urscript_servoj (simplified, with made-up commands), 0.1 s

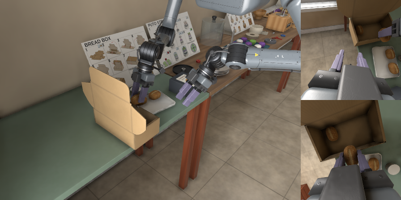R joints 15 3 -32 93 6 -90 31, 522 -70 926, 30 -3 -95, -9 -100 0, 40. L joints 24 47 -57 122 -30 -58 80, 450 119 972, 60 -23 -76, -36 -93 -1, 43. Torso joints 543. Camera 1133 603 1520, -59 -58 -56, -70 71 1
right: servoj([0.2611, 0.0566, -0.5603, 1.6264, 0.1039, -1.5718, 0.5415])
right: rq_move(146)
left: servoj([0.4236, 0.8265, -0.9990, 2.1335, -0.5151, -1.0135, 1.3967])
left: rq_move(139)
set_torso([0.543])

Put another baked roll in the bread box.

right: servoj([0.3881, -0.0351, -0.4486, 1.4011, 0.0330, -1.4905, 0.4336])
right: rq_move(153)
left: servoj([0.4240, 0.8263, -0.9981, 2.1325, -0.5169, -1.0117, 1.3974])
